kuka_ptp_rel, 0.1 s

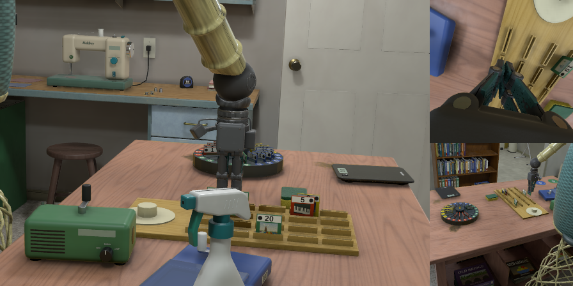R joints 136 62 4 112 -85 -43 -118, 563 -534 874, 0 0 -100, 50 87 0, 2. Torso joints 759. Base. Camera -16 -1784 1271, 39 90 -21, 92 -39 4

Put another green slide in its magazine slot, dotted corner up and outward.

PTP_REL {A1 0.03, A2 -1.57, A3 1.39, A4 0.96, A5 0.83, A6 -0.42, A7 -0.35}
GRIP(0.0)
